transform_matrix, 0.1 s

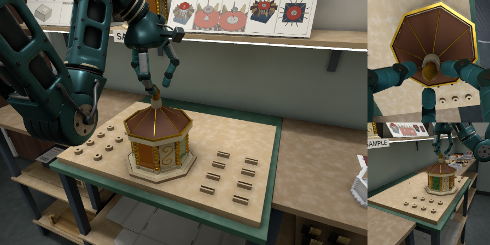R 380 -168 1049, 5 -8 -100, -36 93 -9, 35, tips 0 -26 152, 22 13 152, -23 13 152. Base. Camera -156 -240 1242, 87 1 -49, 0 -100 -1
matrix: -0.931 -0.361 0.050 0.380 -0.365 0.928 -0.082 -0.168 -0.016 -0.095 -0.995 1.049; gripper: 0.035; thumb: 0.000 -0.026 0.152; index: 0.022 0.013 0.152; middle: -0.023 0.013 0.152
base: 0.000 0.000 0.000

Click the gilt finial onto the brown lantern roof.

matrix: -0.944 -0.314 0.098 0.383 -0.325 0.935 -0.138 -0.178 -0.048 -0.162 -0.986 1.067; gripper: 0.040; thumb: 0.000 -0.028 0.152; index: 0.025 0.015 0.152; middle: -0.024 0.014 0.152
